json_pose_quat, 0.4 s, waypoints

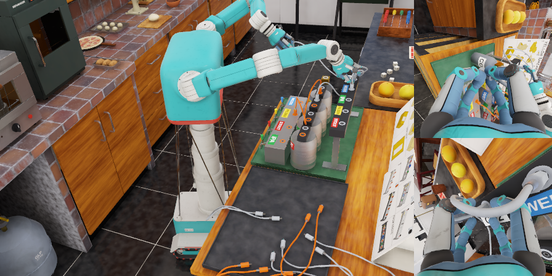R 697 -98 229, 57 30 -76, -81 34 -48, 34, tips 0 -25 123, 24 0 123, 0 23 123, -25 0 123. L 457 135 250, 70 -22 -69, 68 49 54, 5, tips 0 13 121, 3 0 116, 0 -6 116, -15 0 121. Base. Camera 312 -1726 1138, -13 79 -59, 99 9 -11
{"right": {"position": [0.697, -0.098, 0.229], "rotation": [0.341, -0.573, 0.743, -0.059], "gripper": 0.034, "thumb": [0.000, -0.025, 0.123], "index": [0.024, 0.000, 0.123], "middle": [0.000, 0.023, 0.123], "ring": [-0.025, 0.000, 0.123]}, "left": {"position": [0.457, 0.135, 0.250], "rotation": [0.382, 0.494, 0.774, 0.104], "gripper": 0.005, "thumb": [0.000, 0.013, 0.121], "index": [0.003, 0.000, 0.116], "middle": [0.000, -0.006, 0.116], "ring": [-0.015, 0.000, 0.121]}, "base": [0.000, 0.000, 0.000]}

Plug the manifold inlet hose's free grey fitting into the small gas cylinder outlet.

{"right": {"position": [0.615, -0.154, 0.330], "rotation": [0.338, -0.595, 0.726, -0.073], "gripper": 0.036, "thumb": [0.000, -0.025, 0.124], "index": [0.025, 0.000, 0.123], "middle": [0.000, 0.025, 0.124]}, "left": {"gripper": 0.000, "thumb": [-0.003, -0.009, 0.105], "index": [-0.026, 0.000, 0.085], "middle": [0.000, 0.025, 0.084], "ring": [0.027, -0.005, 0.072]}}
